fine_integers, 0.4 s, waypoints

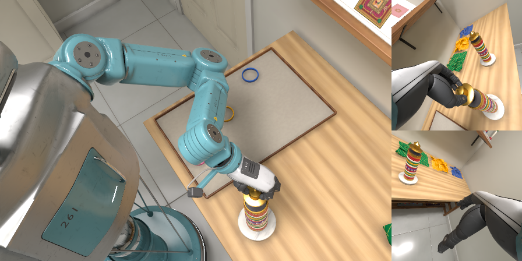R 527 -316 306, 0 0 -100, 99 15 0, 96, tips 15 -12 123, 21 106 124, 4 106 125. L 440 170 292, 0 0 -100, -99 -16 0, 22, tips 15 -23 124, 21 -60 126, 4 -60 125. Base. Camera 536 -84 1119, -31 38 -87, 91 38 -15
52653,-31606,30552,20423,23858,-23,9600,1502,-1200,12308,2122,10561,12426,404,10631,12533,43998,16999,29233,-23885,20402,-10,2183,1500,-2344,12425,2072,-6048,12553,397,-6006,12487,0,0,0

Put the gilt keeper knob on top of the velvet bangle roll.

52644,-31599,30559,20422,23857,-21,9600,1500,-1198,12308,2123,10560,12426,403,10630,12534,44013,17015,27071,-23886,20401,-29,728,1503,-2865,12329,2031,-5623,12448,470,-5799,12394,-3,2,0
